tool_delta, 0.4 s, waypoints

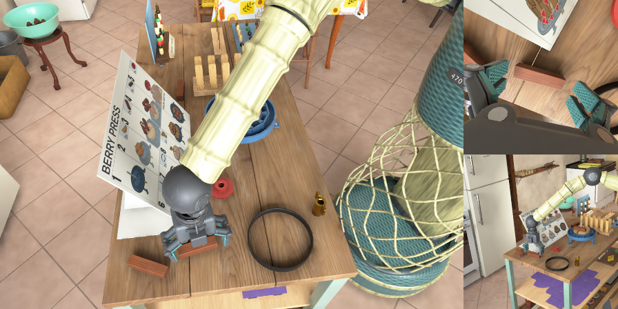R -88 689 301, -1 100 0, 95 1 31, 110. Base. Camera 726, -1 77 64, 100 1 0

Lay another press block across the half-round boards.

R505498521500500500500 B500500500
